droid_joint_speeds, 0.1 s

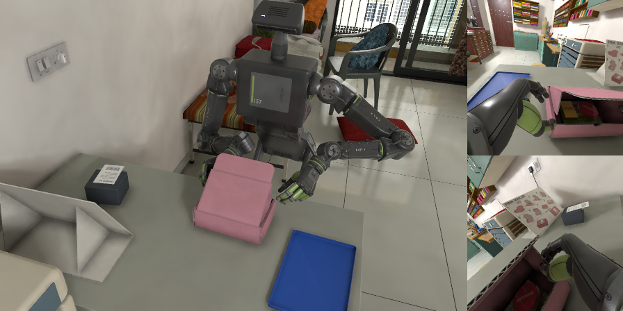R joints 12 9 -51 119 -52 -90 129, 470 -76 876, 85 26 -45, 33 -94 9, 0, tips 15 41 123, 23 56 125, 6 54 124, -10 43 56, -22 42 51. L joints 11 63 -30 134 21 -43 96, 442 172 896, 32 -66 -68, -95 -28 -17, 46, tips 15 -15 124, 24 -77 125, 6 -74 125, -10 -40 62, -22 -40 56. Torso joints 367. Base. Camera 1437 395 1703, -78 -31 -55, -39 92 3

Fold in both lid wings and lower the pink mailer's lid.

[0.00, 0.00, 0.00, 0.00, 0.00, 0.00, 0.00, 1.00, 0.000, 0.000, 0.000, 0.000, 0.000, 0.000, 0.000, 0.000, 0.000, 0.000, 0.000, 0.000, 0.000, 0.000, 0.000, 0.98, 0.69, -0.89, -0.48, 2.02, 1.01, -1.76, 0.56, 0.000, 0.000, 0.000, 0.000, 0.000, 0.000, 0.000, -0.004, 0.011, 0.003, 0.001, 0.012, 0.000, 0.000, 0.000, 0.001, 0.000, 0.000, 0.00]
